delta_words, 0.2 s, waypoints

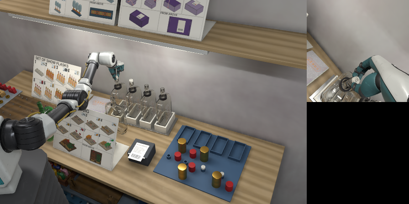R -304 1025 1460, 0 100 1, 18 -1 98, 12, tips 15 32 124, 24 58 126, 7 60 125, -10 43 56, -22 41 51. Base. Camera 1328, -5 65 76, 100 8 0

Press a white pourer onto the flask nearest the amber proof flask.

R left 1 down 2 near 2 tipnear 1 close 12t503528489i497485494m499488495r500500500l501500501 B500500500
